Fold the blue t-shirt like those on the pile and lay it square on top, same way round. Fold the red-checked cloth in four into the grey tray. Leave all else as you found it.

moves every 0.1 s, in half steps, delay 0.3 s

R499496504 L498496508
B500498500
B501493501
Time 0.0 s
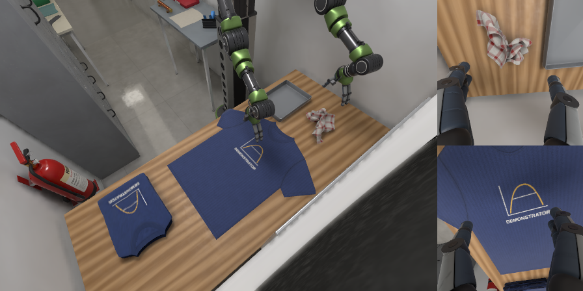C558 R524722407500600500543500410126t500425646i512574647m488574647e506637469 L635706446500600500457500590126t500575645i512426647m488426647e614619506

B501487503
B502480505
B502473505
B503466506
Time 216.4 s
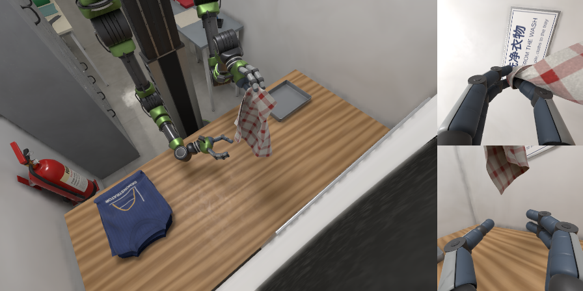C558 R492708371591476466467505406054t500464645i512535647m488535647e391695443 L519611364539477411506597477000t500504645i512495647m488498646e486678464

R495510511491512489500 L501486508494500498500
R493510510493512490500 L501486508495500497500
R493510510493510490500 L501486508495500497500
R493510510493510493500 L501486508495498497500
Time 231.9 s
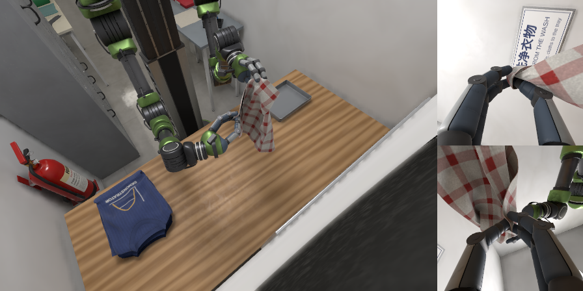C558 R501634356563488577422489562000t500495646i512503647m488503648e415669396 L520605367539469413509595470000t500504645i512495647m488498646e486678465

R500494503511504505500 L502506504503500500500
R500492503516506509500 L502508504504500501500
R502490501517506510500 L502510504504500501500
R502490501521508512500 L504510505504500501500
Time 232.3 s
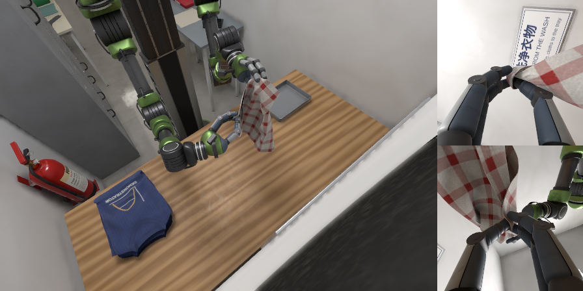C558 R501634356563488577423488562000t500495646i512503647m488503648e415669396 L520605367539469413509595470000t500504645i512495647m488498646e486678465

R502488501523508512500 L504512505504502501500
R500488500525510513500 L504514505506502502500
R500486500527510514500 L504516505506502502500
R500486500528512515500 L505516503508500503500
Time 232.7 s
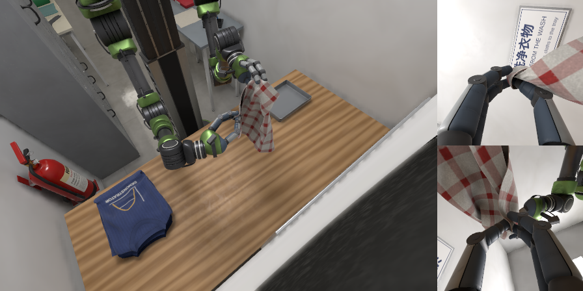C558 R501632355567484573426478563000t500495646i512503647m488502647e414670397 L520607367539471412509596473000t500504645i512495647m488498646e486679465

R502486501530512517500 L507516505508500503500
R502486501532512518500 L507516505508500503500
R503486500532512518500 L505518506506502502500
R503484500533512519500 L504520505507502500500
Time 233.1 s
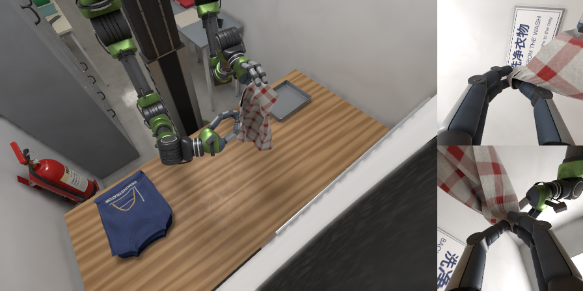C558 R501631355571480567431465563000t500495646i512503647m488502647e413672398 L521609367538474411508597475000t500504645i512495647m488498646e487679466

R503484500533512519500 L504520505509502501500
R502484501534512517500 L505518503509502501500
R502484501534512517500 L505518503508502503500
R502484501536512518500 L507518505508500503500
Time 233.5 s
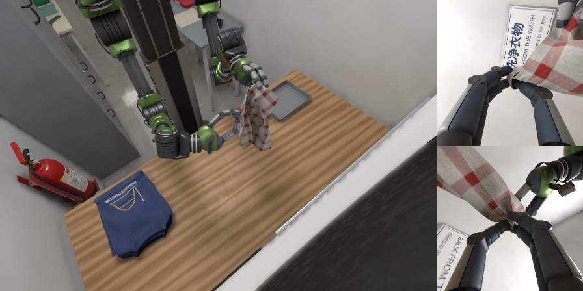C558 R502628354579476557441445559000t500495646i512504647m488502647e412673400 L522613367538479410506598480000t500504645i512495647m488498646e487679467

R503482500535514520500 L507520505508500503500
R503482500535514520500 L507520505509500501500
R503482500533512519500 L505520506509502501500
R502482501533512519500 L504518505508502503500
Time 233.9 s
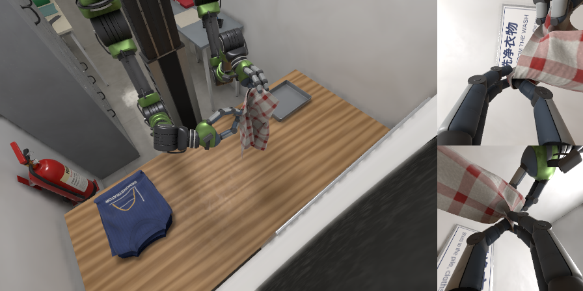C558 R502626353585474546451428550000t500495645i512504647m488501647e412674401 L523616367538484409505599485000t500504645i512495647m488498646e488679467

R502484501533512519500 L505518503508502503500
R502484501532512518500 L505518503508502503500
R503484500532512518500 L505516503507502500500
R503484500530512517500 L504516505507502500500
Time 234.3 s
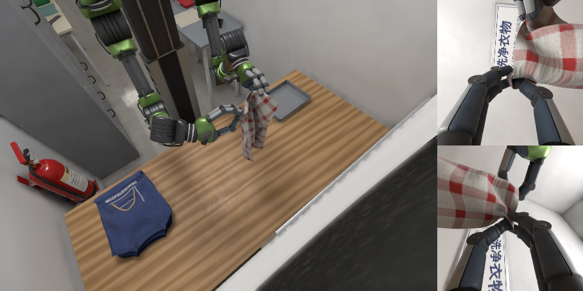C558 R503623352591476535463415538000t500496645i512504647m488501647e413674401 L524620368537489408503599490000t500504645i512495647m488498646e489680468

R502484501530510517500 L504516505506500502500
R502486501528510515500 L504516505506500502500
R502486501527510514500 L505514503506500502500
R502486501522508513500 L505512503506502502500
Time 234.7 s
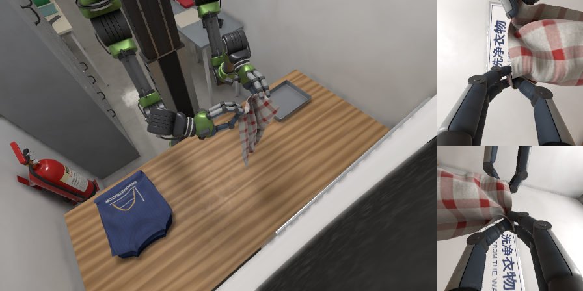C558 R504621352595480524474406523000t500496645i512504647m488501647e414672400 L525623368536493407502600494000t500504645i512495647m488498646e489680468

R502486501521508512500 L503512502506502502500
R502488501519508511500 L502510504
R502490501517506510500 L502508504504500501500
R500494503513504507500
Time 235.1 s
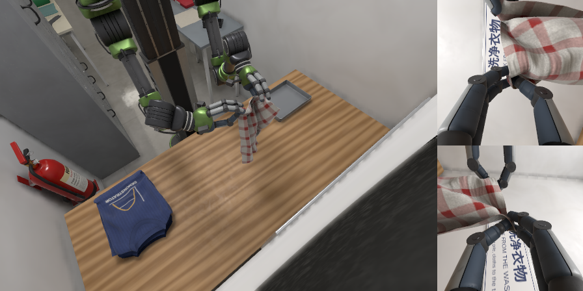C558 R504619351598485516483402510000t500496645i512504647m488502648e416670398 L525626368536497407501600497000t500504645i512495647m488498646e490680468

L500502503
hold
hold
hold
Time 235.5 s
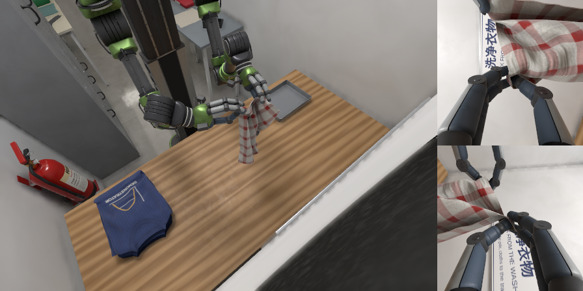C558 R504618351599489511489401500000t500496645i512504647m488502648e417669397 L526627368536500407501600500000t500504645i512495647m488498646e490680468

hold
R499498502
hold
hold
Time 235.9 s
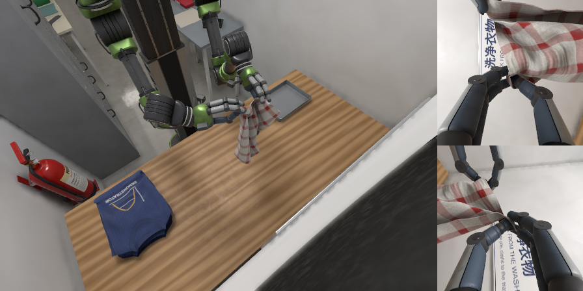C558 R504618351599489510490401499000t500497645i512504647m488502648e417668396 L526628368536500407501600500000t500504645i512495647m488498646e490680468

hold
hold
hold
hold
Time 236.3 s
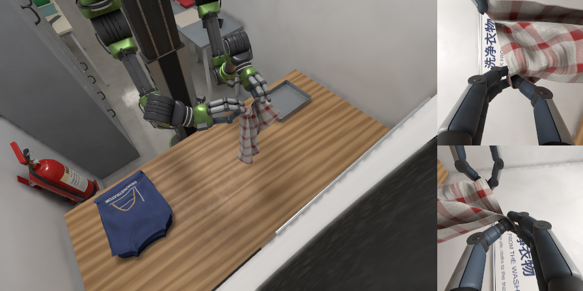C558 R504618350599489510490401499000t500497645i512504647m488502648e417668396 L526628368536500407501600500000t500504645i512495647m488498646e490680468

hold
hold
hold
hold
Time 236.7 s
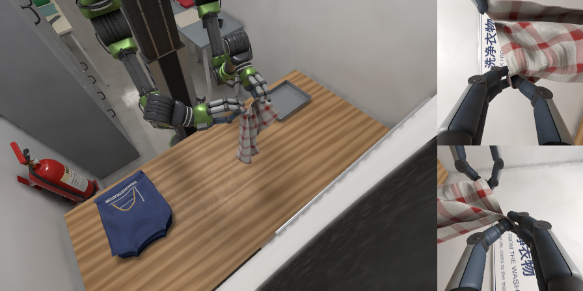C558 R504618350599489510489401499000t500497645i512504647m488502648e417668396 L526628368536500407501600500000t500504645i512495647m488498646e490680468

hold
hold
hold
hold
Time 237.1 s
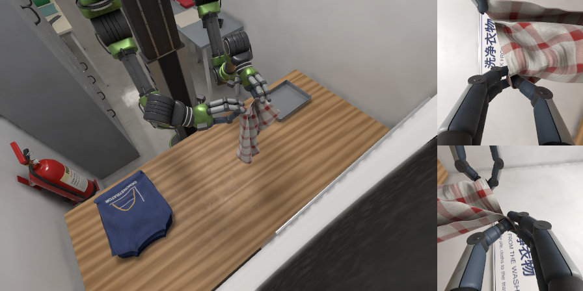C558 R504618350599489510489401499000t500497645i512504647m488502648e417668396 L526628368536500407501600500000t500504645i512495647m488498646e490680468

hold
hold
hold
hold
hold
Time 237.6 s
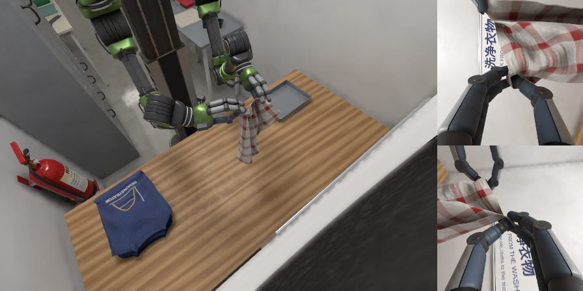C558 R504618350599489510489401499000t500497645i512504647m488502648e417668396 L526628368536500407501600500000t500504645i512495647m488498646e490680468

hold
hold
L499502504t500473482i500524487m500519489
R500498503500502500500 L499506504t500490492i500508494m500503496
R500496503 L499508504t500517500i500485499m500481501
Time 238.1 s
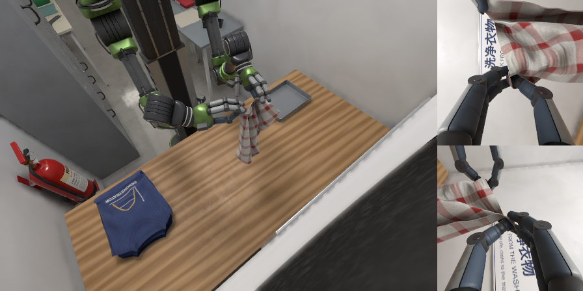C558 R504618350599489510490401499000t500497645i512504647m488502648e417668396 L526628368536500407501600500000t500504645i512495647m488498646e490680468

R500496503500504500500 L499510504t500528501i500478500m500473501
L499514504t500530501i500473500m500473501
R502498504500504500500 L498516506499500502500t500519500i500481500m500481500
R502496504 L497520505t500507500i500490500m500491500
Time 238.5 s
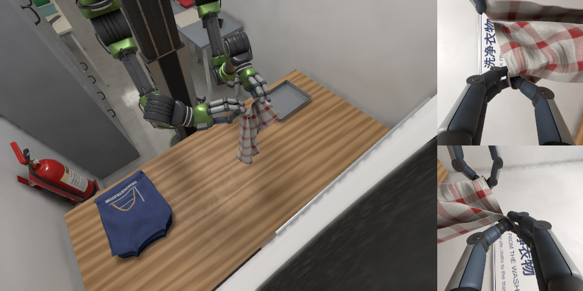C558 R504618350599490510490401499000t500497645i512504647m488502648e418668396 L526629368536500407501600500000t500506644i512493646m488495645e490680469

R502496504500504500500 L495520507i500497500
R500496503500504500500 L495522507
R502496501500506500500 L496526509
R502496501500506500500 L496528512503502502500
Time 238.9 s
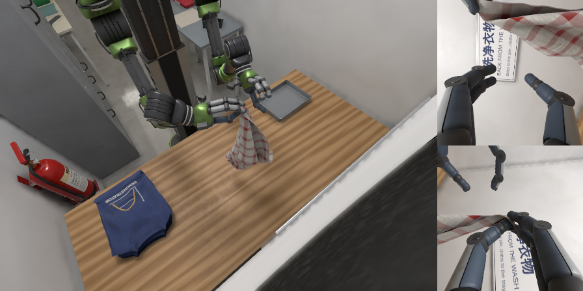C558 R505617350599490508490401499000t500497645i512504647m488502648e418669397 L526631368536500407500600500049t500534645i512468646m488468646e489682471

R503496502500508500500 L497530515506502502500
R504496505500510500500 L498534520509504504500
R504496505500512500500 L497536528512504504500
R507496505500512500500 L498540538514506505500
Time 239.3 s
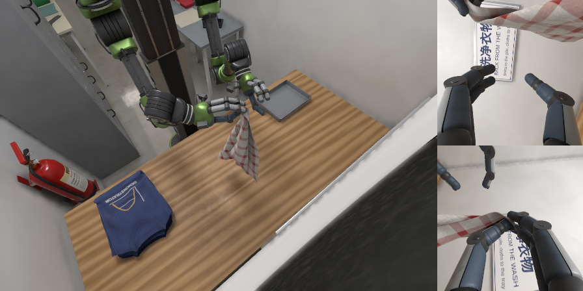C558 R505617350599490505490401500000t500497645i512504647m488502648e418669397 L525635369536500407500600500050t500534646i512467647m488467646e488684474

R507496505500512500500 L497544545514506505500
R507496505500512500500 L498546548512506504500
R505496506498514499500 L498548548509508504500
R507496505500514500500 L498548548503510502500
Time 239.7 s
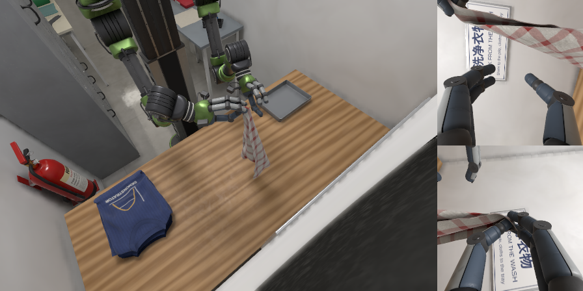C558 R506617350599490499490401500000t500497645i512504647m488502648e419670399 L525642373534507406498600506050t500534646i512467647m488467646e488686478

R505494506500514500500 L500550549500512500500
R507494507500514500500 L498550550497514500500
R505496506500516500500 L498550550496514499500
R507496505500516500500 L498550550496514499500
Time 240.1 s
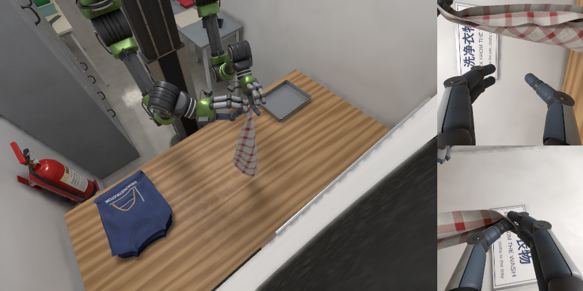C558 R507616350599490492490401501000t500497645i512504647m488502648e420671401 L524650380529513405496599512050t500534646i512467647m488467646e487689485

R507496505500514500500 L498552550496514499500
R507496505500514500500 L497552552496514499500
R505496506500514500500 L497552552493514500500
R505498506500514500500t500527482 L497550552493514500500
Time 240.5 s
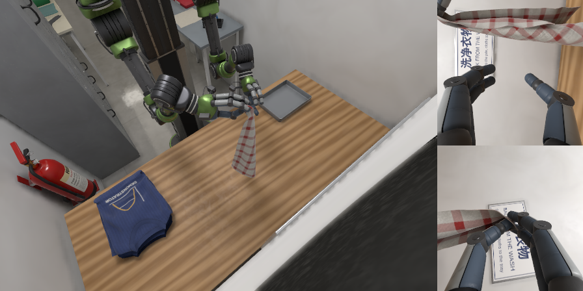C558 R508616351598490483490401502000t500497644i512504647m488502648e421672403 L524658388522511403497599510050t500534646i512467647m488467646e484693498

R505496506500514500500 L497550552494514498500
R505496506500514500500 L497550552496512499500
R505496506500514500500 L497550552496512499500
R507498505500512500500 L496548551496512499500
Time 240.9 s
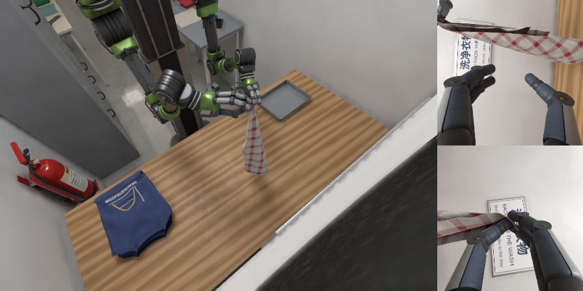C558 R510616351597490476490400502000t500497644i512504648m488502648e422673405 L524667396514508401498600507050t500534646i512467647m488467646e479695510

R505498503500512500500 L497546549496512499500
R504496505500512500500 L497546549496512499500
R505496506500512500500 L498544548496512499500
R505496506500510500500 L496544546496510499500
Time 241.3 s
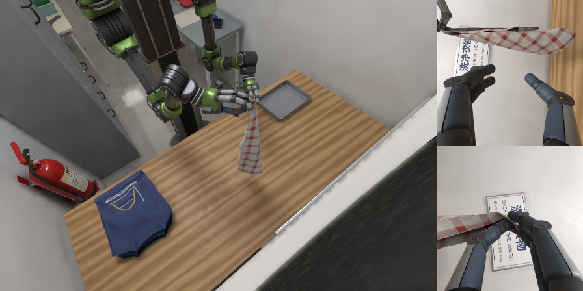C558 R511615351594490468491400503000t500497644i512504648m488502648e424673408 L523675404507505400499600505050t500534646i512467647m488467646e473696519

R504498505500510500500 L497540545496510499500
R504498505500510500500 L497538542497508500500
R502498504502508501500 L496536539497508500500
R502498504500508500500 L497532535497508500500
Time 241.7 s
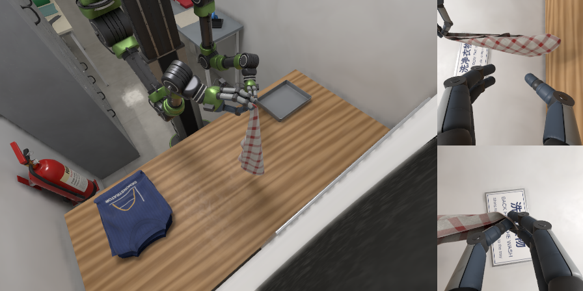C558 R512615352592490463491400504000t500497644i512504648m488502648e425674409 L523683412500502400499600502050t500534646i512467647m488467646e467695525

R502498504500506500500 L497528532498508499500
L498518523
hold
R498498503500502500500
